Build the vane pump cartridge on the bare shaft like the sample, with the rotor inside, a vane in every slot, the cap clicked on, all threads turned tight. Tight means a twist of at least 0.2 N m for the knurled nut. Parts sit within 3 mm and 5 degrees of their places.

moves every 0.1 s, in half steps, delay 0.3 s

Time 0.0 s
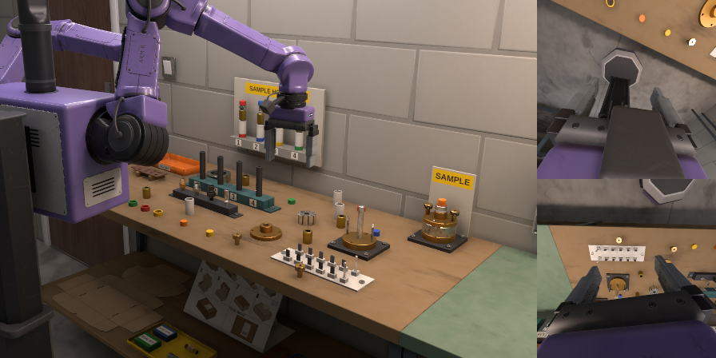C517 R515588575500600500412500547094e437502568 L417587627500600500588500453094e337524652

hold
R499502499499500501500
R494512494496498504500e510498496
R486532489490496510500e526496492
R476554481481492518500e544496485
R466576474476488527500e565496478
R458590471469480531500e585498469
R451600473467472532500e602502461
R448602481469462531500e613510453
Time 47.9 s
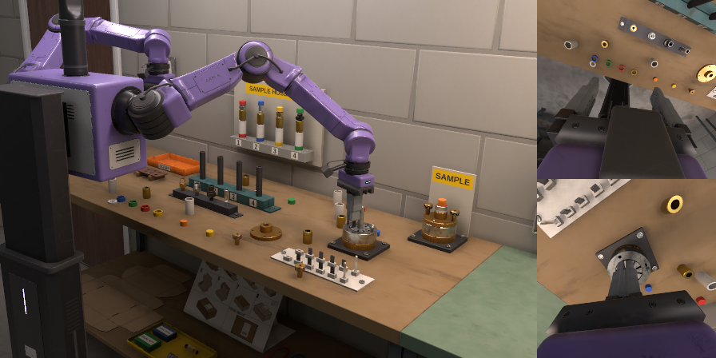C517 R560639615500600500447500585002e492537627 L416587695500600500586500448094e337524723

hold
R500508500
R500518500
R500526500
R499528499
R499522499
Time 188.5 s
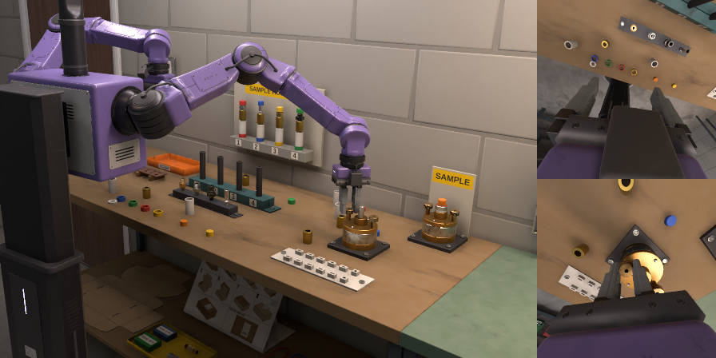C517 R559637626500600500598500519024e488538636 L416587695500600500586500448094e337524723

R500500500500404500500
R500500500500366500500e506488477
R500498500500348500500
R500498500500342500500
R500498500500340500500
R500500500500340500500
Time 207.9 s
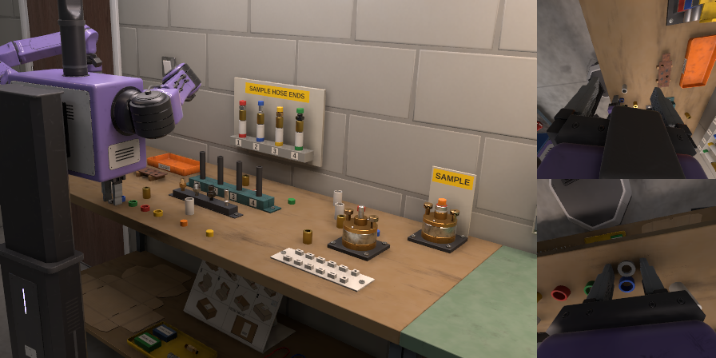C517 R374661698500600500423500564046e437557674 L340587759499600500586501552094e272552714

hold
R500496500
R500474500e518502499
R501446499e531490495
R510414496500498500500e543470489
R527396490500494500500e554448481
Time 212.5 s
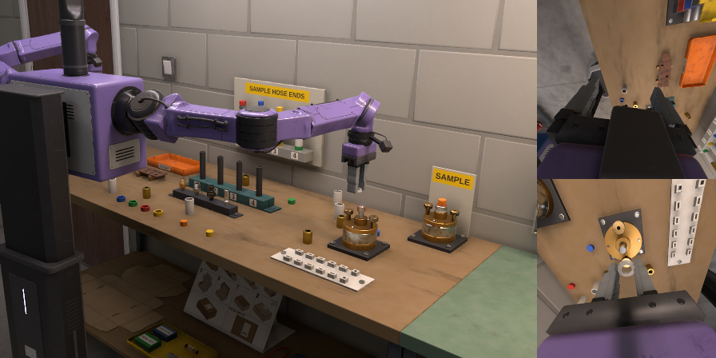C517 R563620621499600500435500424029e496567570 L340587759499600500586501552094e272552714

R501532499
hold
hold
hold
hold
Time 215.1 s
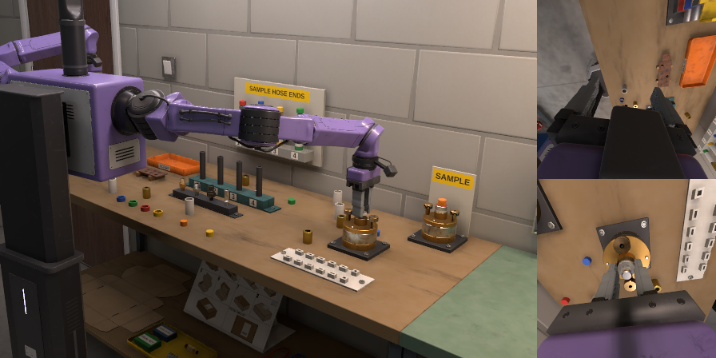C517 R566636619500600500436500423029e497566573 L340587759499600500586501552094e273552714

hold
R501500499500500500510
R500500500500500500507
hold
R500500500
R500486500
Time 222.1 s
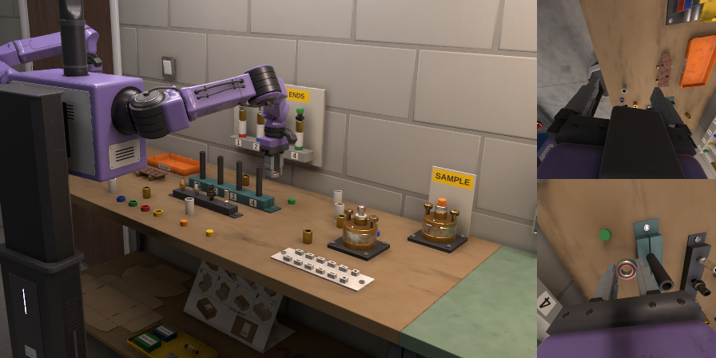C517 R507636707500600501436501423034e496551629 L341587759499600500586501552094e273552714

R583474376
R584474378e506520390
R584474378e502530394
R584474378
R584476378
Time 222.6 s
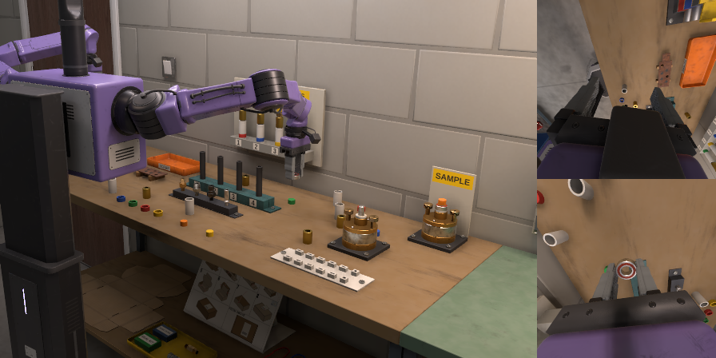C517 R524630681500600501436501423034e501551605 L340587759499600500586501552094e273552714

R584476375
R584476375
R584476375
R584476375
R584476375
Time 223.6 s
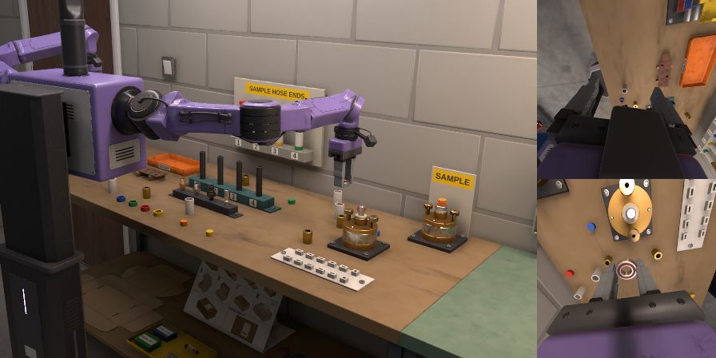C517 R557619633500600501436500423034e497564574 L340587759499600500586501552094e273552714

R523558466
R510566485
R504558496
R501540499
hold
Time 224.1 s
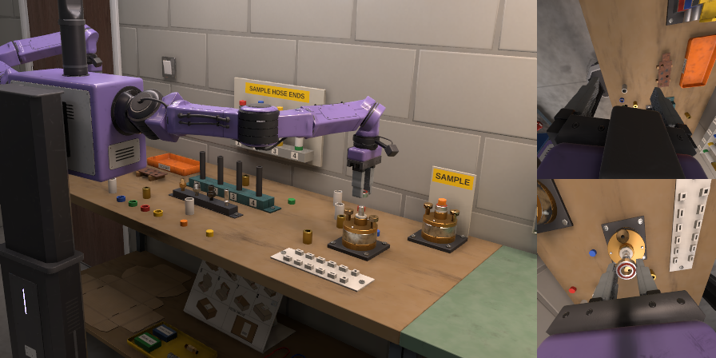C517 R566623619500600500436500423034e497566572 L340587758499600500586501552094e273552714

R499510499
hold
hold
hold
hold
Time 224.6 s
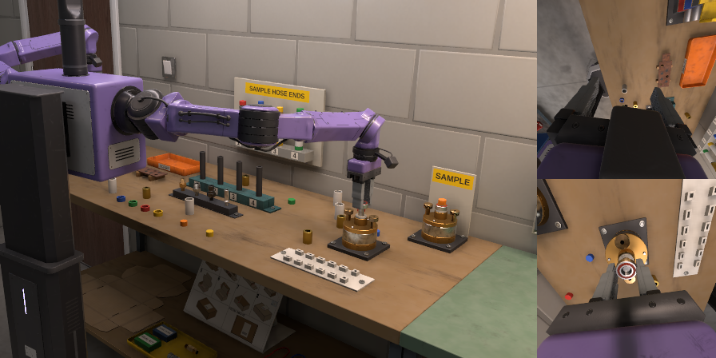C517 R566630619500600500436500423034e497566573 L340587759499600500586501552094e273551714

R501508499
R500520500
R500528500
R500532500
R501522499
hold
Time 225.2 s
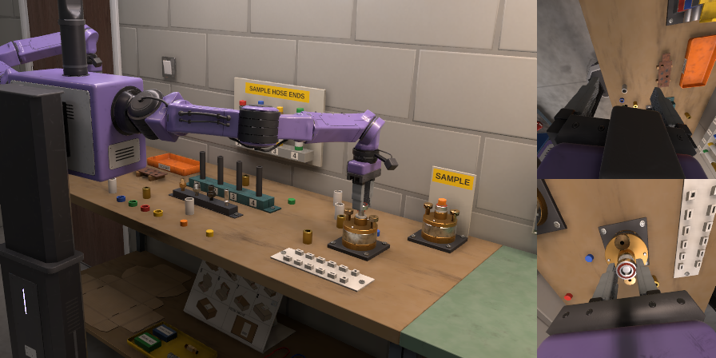C517 R566631619500600500436500423034e497566573 L340587759499600500586501552094e273552714

hold
hold
hold
R501502499500500500510
R500502500500500500507
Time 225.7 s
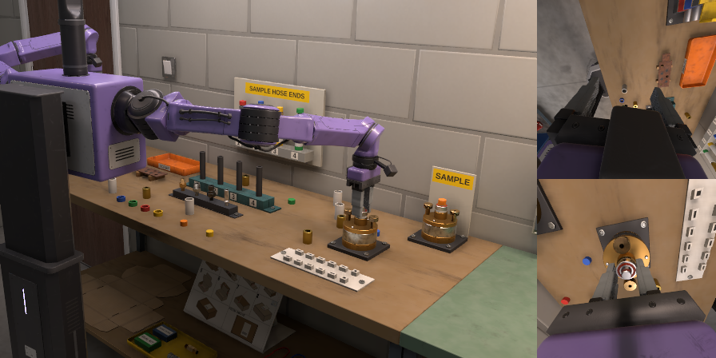C517 R566635619500600500436500423034e497566573 L340587759499600500586501552094e273552714

hold
hold
R499486501
R496462501
R473444507499500499500
R436436515497500497500
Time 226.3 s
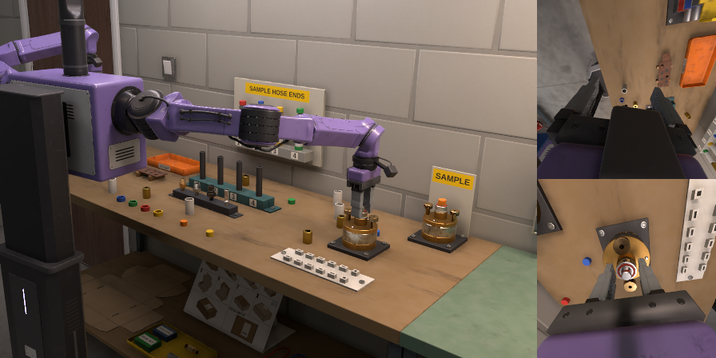C517 R566636619500600500436500423041e497566573 L341587758499600500586501552094e273552714

R401446525496500496500
R377460529494500494500
R364478533493500493497
R360492534493500493500
R357502534493500493500
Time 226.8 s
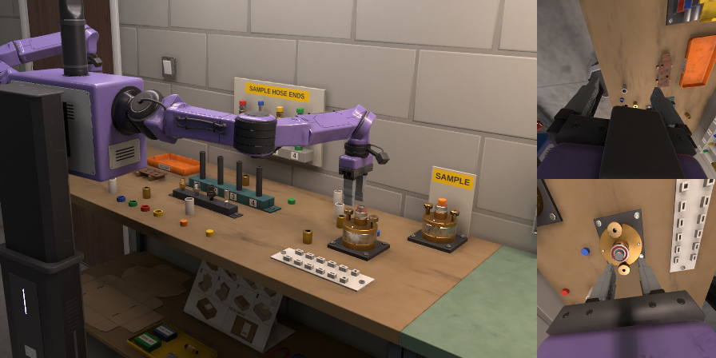C517 R559627621501600499436500423041e494571567 L341587759499600500586501552094e273551714

R354508534494500494500
R354512534494500494500
R353516536494500494500
R353520536493500496500
R353524536493500496500
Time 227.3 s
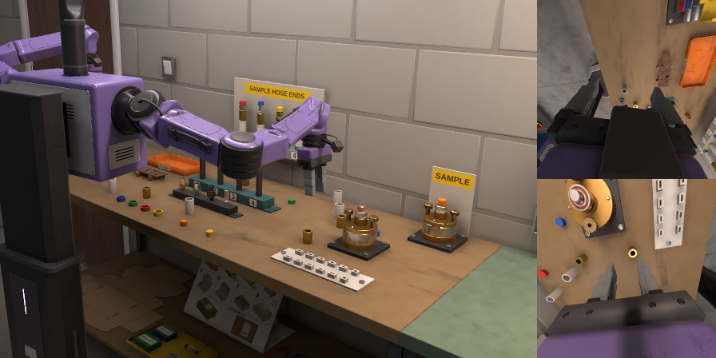C517 R532624628507600495436501423038e487581558 L340587759499600500586501552094e273551714

R361526544493500496500
R375530564494500494500
R385532583494500494500
R390534594494500494500
R388534594494500497500
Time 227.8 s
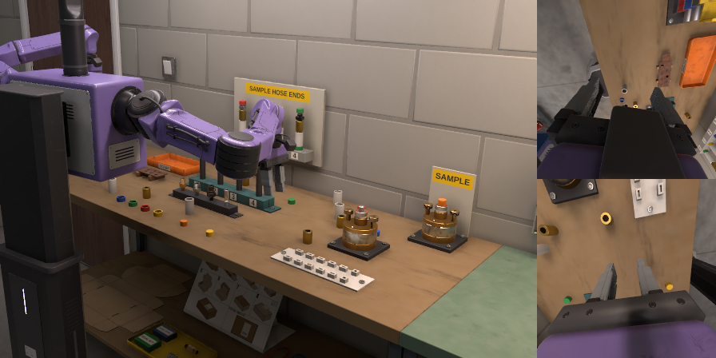C517 R507627634512599491436501423038e487579557 L340587759499600500586501552094e273551714

R383534587494500497500
R374534571496500496500
R365534549496500496500e510438675
R358534522497500497500e496458656
R356534496496500499500e486474643
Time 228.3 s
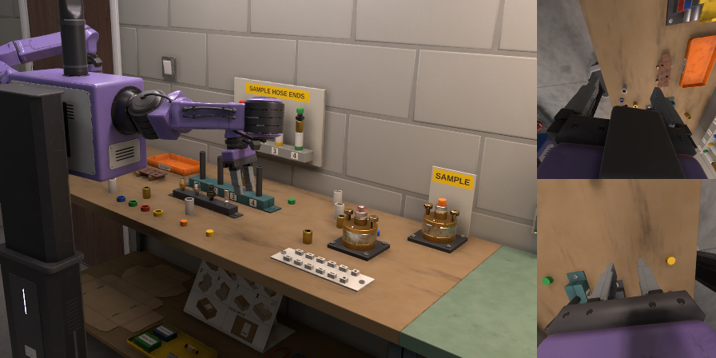C517 R483634652517598486436500424038e500561582 L341587759499600500586501552094e273551714

R356538474496500499500e478486637
R362544454496500499500e469498634
R384552451e469512617
R420562461e475530589
R453556476e483538556
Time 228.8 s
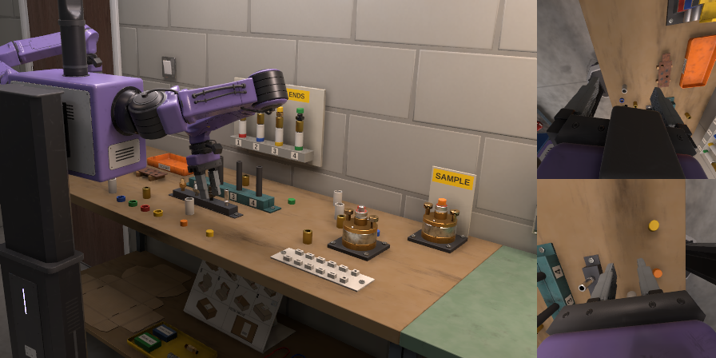C517 R457640658521596484436501424038e500551614 L340587759499600500586501552094e273552714

R479540487
hold
hold
R499502499500500500500
hold
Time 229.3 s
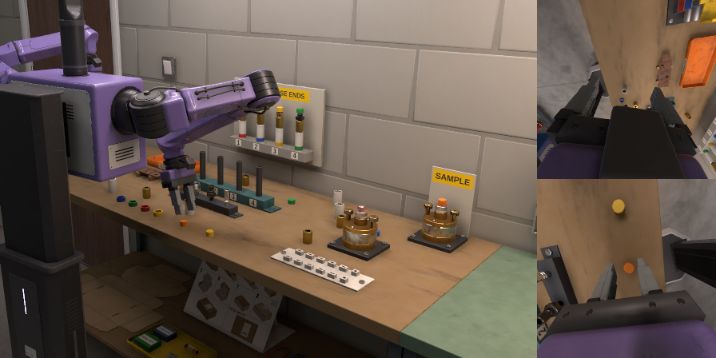C517 R442650651521596482436500423038e496555631 L340587759499600500586501552094e273552714

hold
hold
R500516500
R500532500
R501546501
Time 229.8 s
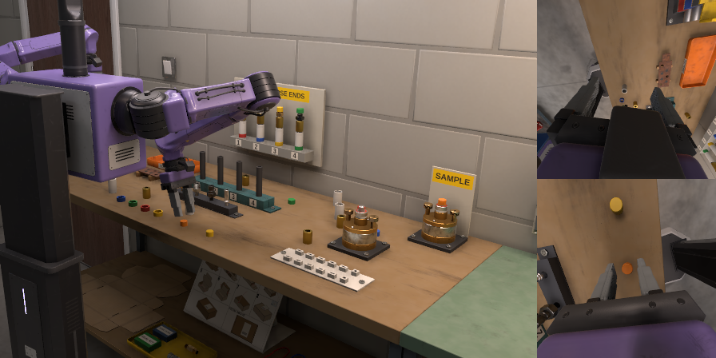C517 R441651651521596482436500424038e496556631 L340587759499600500586501552094e273552714

R501548501
R501536501
hold
hold
hold
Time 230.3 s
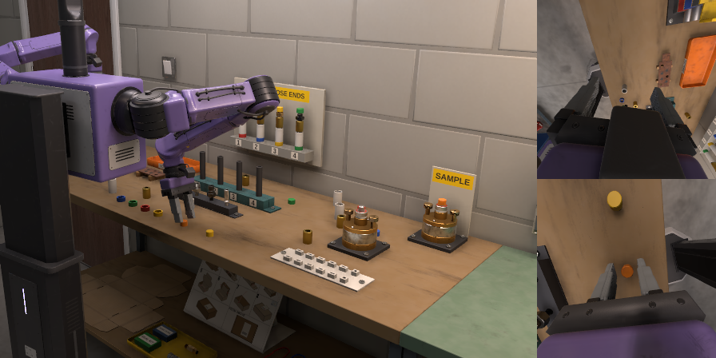C517 R441657651521596482436500424038e495559634 L340587759499600500586501552094e273552714

hold
R500500500500500500462
hold
hold
hold
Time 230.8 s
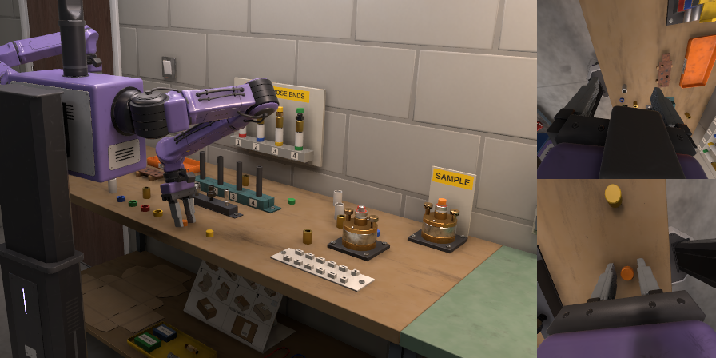C517 R441659651521596482436500424038e495561635 L340587759499600500586501552094e273552714

R500496500
R500474500e506484489
R501446501e509466477
R513416507e512448458
R530398513e515436438
R563406524e522446411
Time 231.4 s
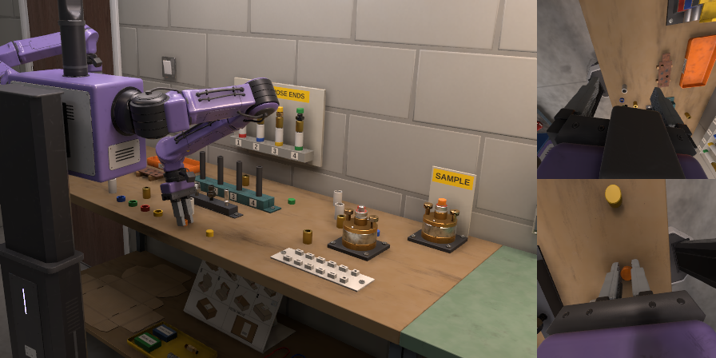C517 R441659651521596482436500424021e495560634 L340587759499600500586501552094e273552714

R597426533e526466393
R626448533e526490379
R641460526e521508379
R644466507e516522369
R644470484
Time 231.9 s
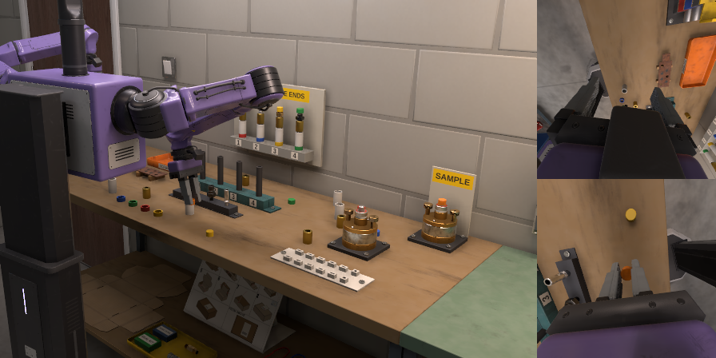C517 R449642654521596483436500423021e499551621 L340587759500600500586501552094e272551714

R637470457
R632470434
R622470416
R614472405
R612472406
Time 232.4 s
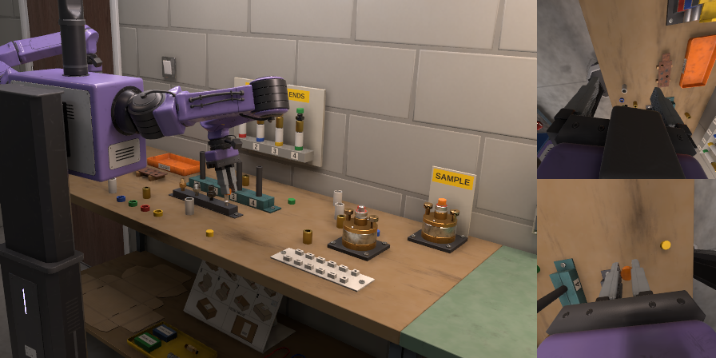C517 R476635655520596483435500424021e502555594 L340587759500600500586501552094e273552714

R615470412
R626470429
R636472442
R642474453
R646474457
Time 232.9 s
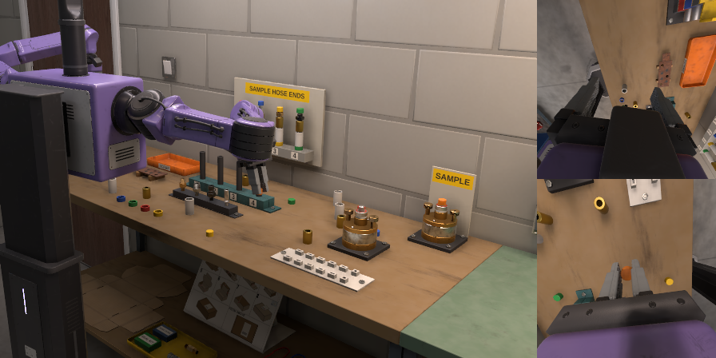C517 R500629639520596483436500423021e492574564 L340587758500600500586501552094e273552714

R647472459
R647472459
R646472460
R647472461
R647472461
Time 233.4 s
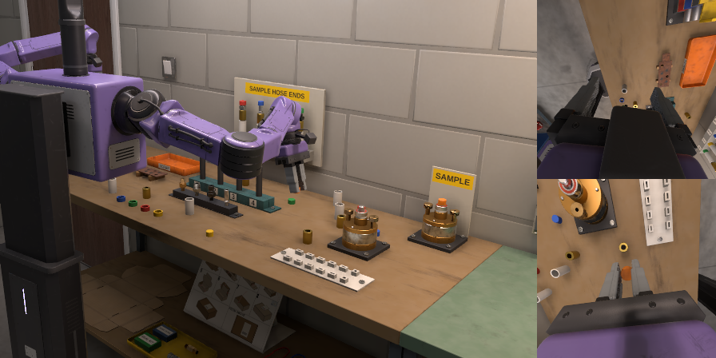C517 R526623629520596482436500424021e488580560 L340587759499600500586501552094e272552714

R645476461
R626490466
R601510474
R565540483
R535562490
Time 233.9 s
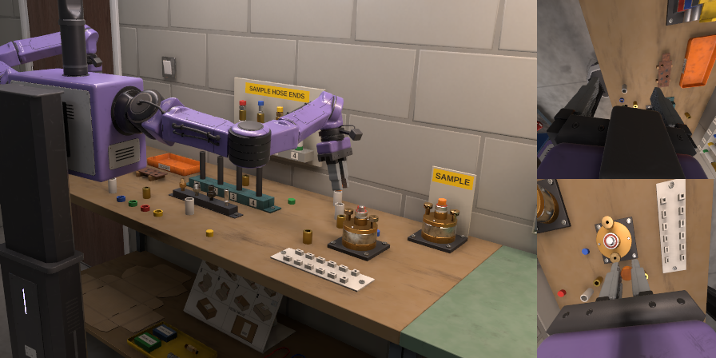C517 R555618621520596482435499424021e492574565 L340587759500600500586501552094e272552714

R516564496
R506552497
R501532499
hold
hold
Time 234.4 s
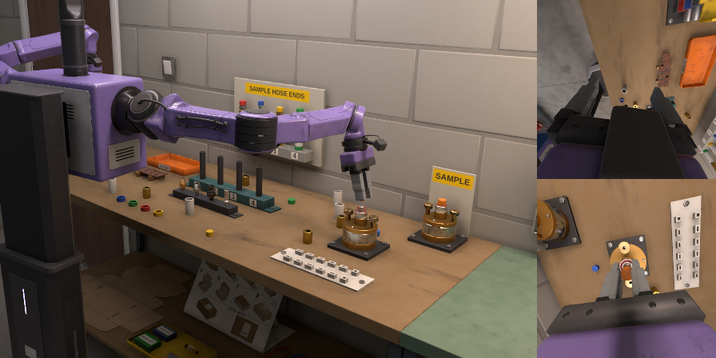C517 R568626618521596482435500424021e495569570 L340587759499600500586501552094e273552714

hold
hold
R500508500
R500512500
R500512500
R500508500500500500510
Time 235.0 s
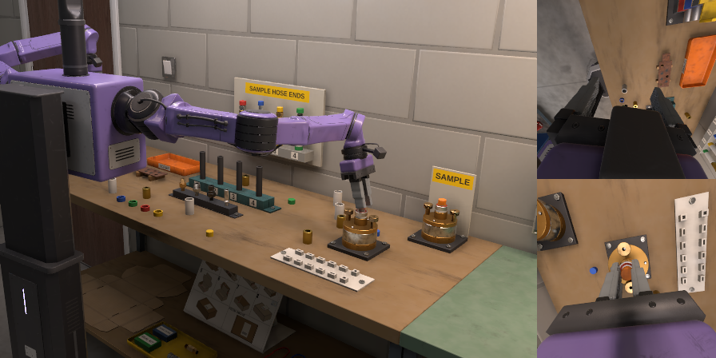C517 R568630618521596482436500424021e495569570 L340587759499600500586501552094e273552714

R500504500500500500507
hold
hold
R500498500501500501500
R496490501510500513500
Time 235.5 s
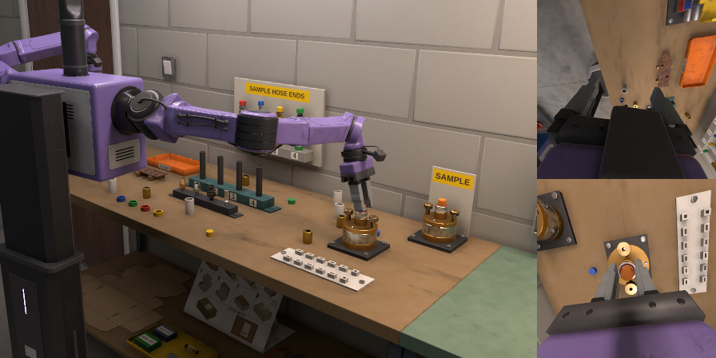C517 R568631618521596482436500424028e496569570 L340587759499600500586501552094e273552714

R493480504520500523500
R491478506527500533500
R491480508529500536500
R494486506524500527500
hold
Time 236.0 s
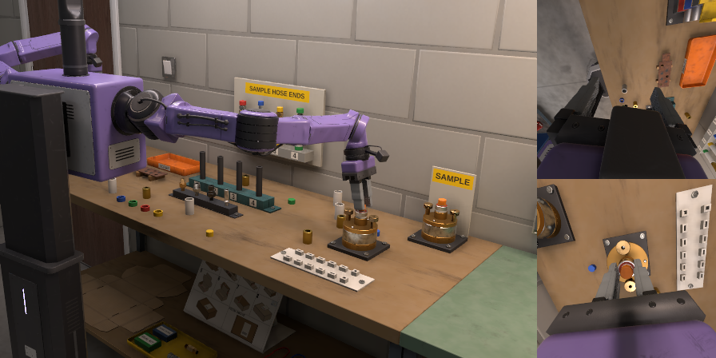C517 R567630618514598488435500424028e496568570 L340587759499600500586501552094e273552714

hold
hold
hold
R500500500500500500484
hold
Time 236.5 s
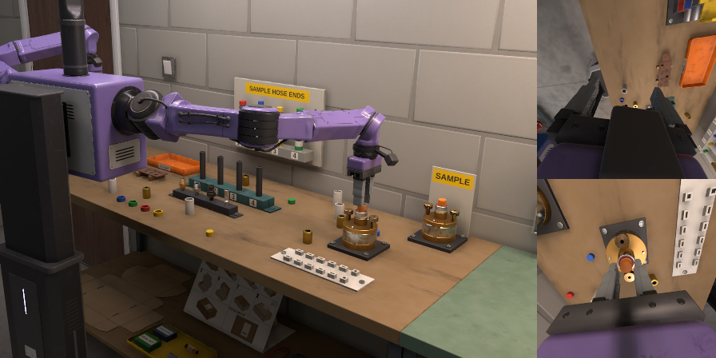C517 R566628619500600500436500424028e497566572 L341587759499600500586501552094e273552714

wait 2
R500502500
R500510500
R500522500
R500532500
R500538500
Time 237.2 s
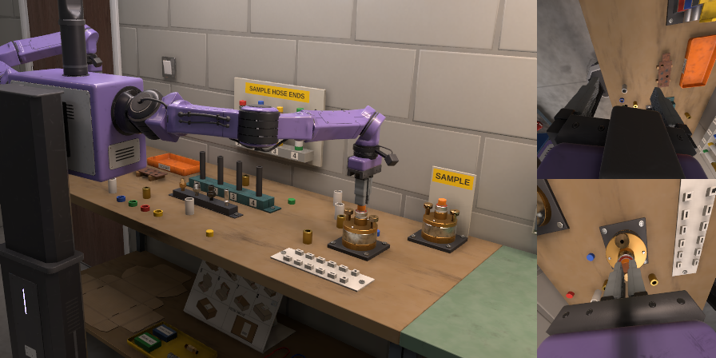C517 R566628619500600500436500424012e497566572 L340587759499600500586501552094e273552714

R499540499
R500536500
R499518499
R499500499499500504517
R500496500
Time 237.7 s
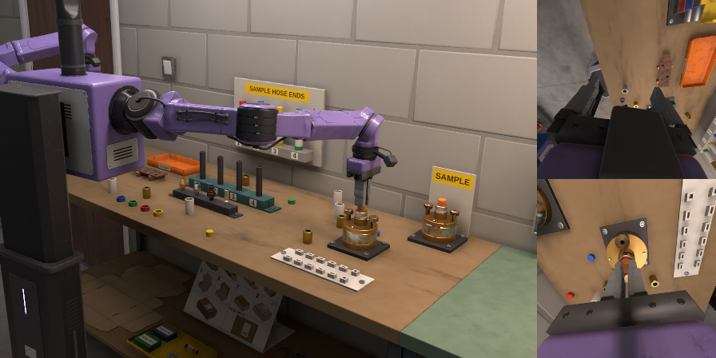C517 R566629619502600500436502424012e497565573 L339587758500600500586500552094e273551714

R500496500
hold
R496494499
R497506500
R500520500
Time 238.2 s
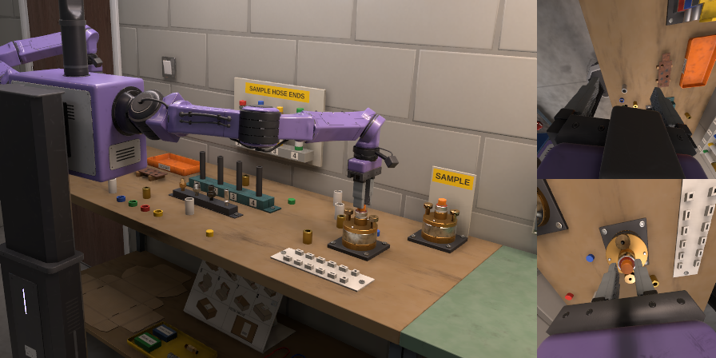C517 R567629619500600500436500423029e497566572 L341587759499600500586501552094e272552714

hold
R501514499
hold
hold
hold
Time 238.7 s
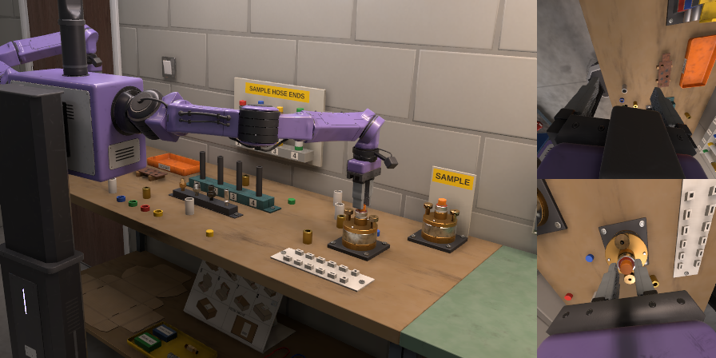C517 R566631619500600500436500424029e497566573 L340587759499600500586501552094e272552714

R500500500500500500471
hold
hold
hold
hold
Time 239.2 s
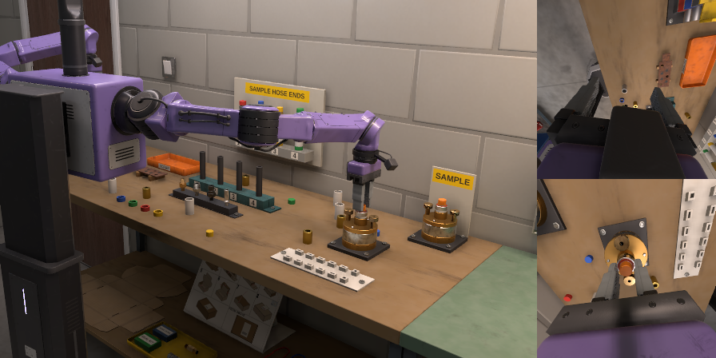C517 R566631619500600500436500424021e497566573 L340587759499600500586501552094e273552714

hold
R500498500
R500496500
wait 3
R500498500501500499511
hold
hold
R499498499
R499480499
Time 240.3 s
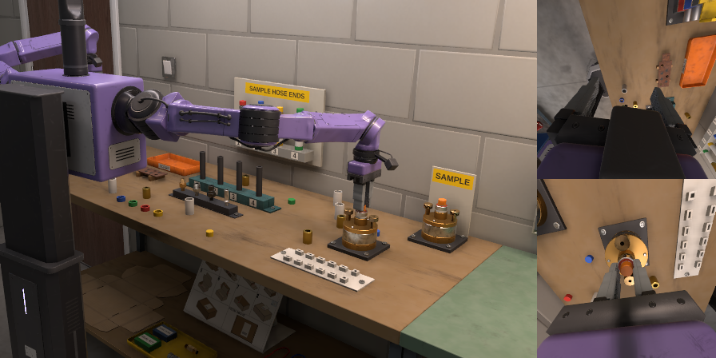C517 R566631619500600500436500423026e497566573 L341587759499600500586501552094e273552714

R497458491
R490438465
R482430433500500500518
R475432404
R473438387
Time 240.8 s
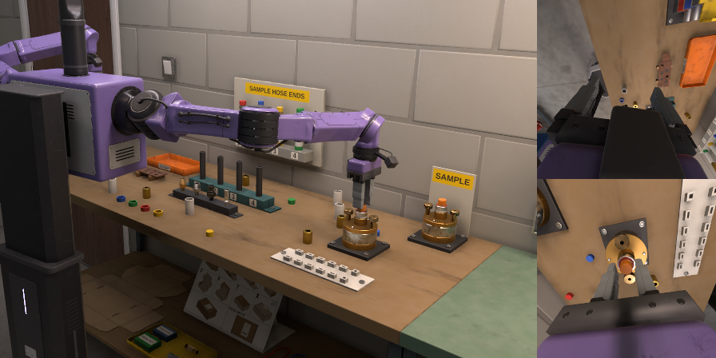C517 R566628618500600500436500423032e496567572 L341587759499600500586501552094e273552714

R471446377
R473452378
R474460391
R478470412
R486482443
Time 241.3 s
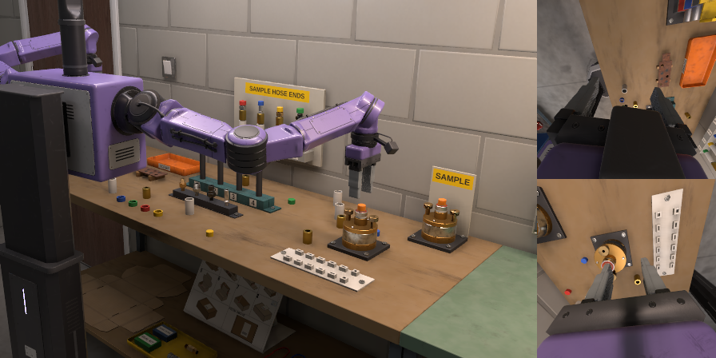C517 R562617604501600501436501423050e490579562 L340587758499600500586501552094e273552714

R493490470
hold
hold
hold
hold
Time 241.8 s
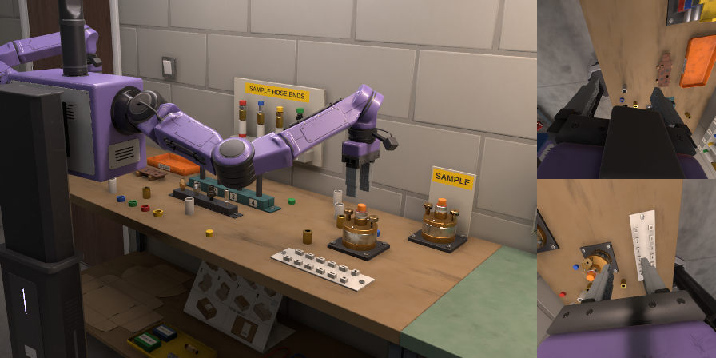C517 R558610587501600501436501423050e485584557 L340587758499600500586501552094e273552714

hold
hold
hold
hold
hold
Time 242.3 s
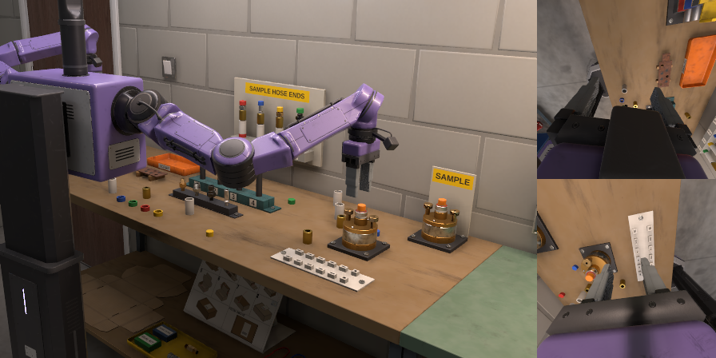C517 R558610586500600500436500423050e485584557 L340587759499600500586501552094e273552714

hold
hold
hold
hold
hold
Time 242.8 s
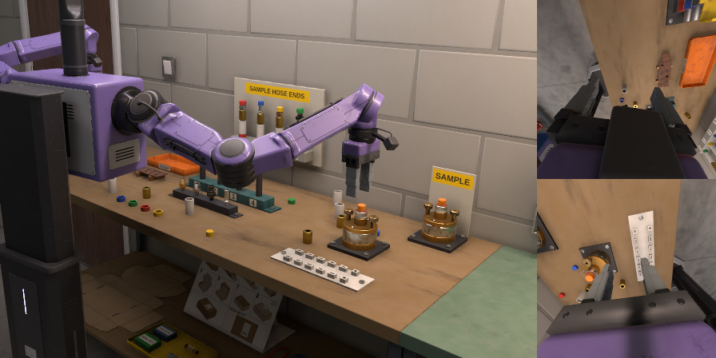C517 R558610586500600500436500423050e485584557 L340587759499600500586501552094e273552714

done
